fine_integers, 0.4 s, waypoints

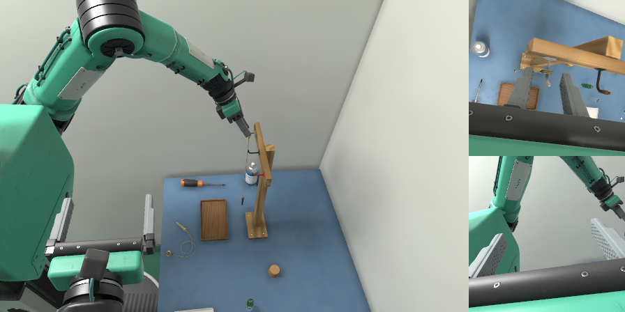R 368 -111 1552, -15 99 -7, 99 14 -9, 110. L 611 344 1282, 51 -18 -84, 10 -96 26, 36. Camera 550 -372 1983, 3 65 -76, 100 0 4
36818,-11101,155247,-11958,-12641,-10032,11000,61051,34417,128195,28051,2449,7481,3581

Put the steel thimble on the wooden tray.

36696,-11118,155276,-11950,-12657,-10042,11000,62022,34018,126640,28235,2322,7214,2982
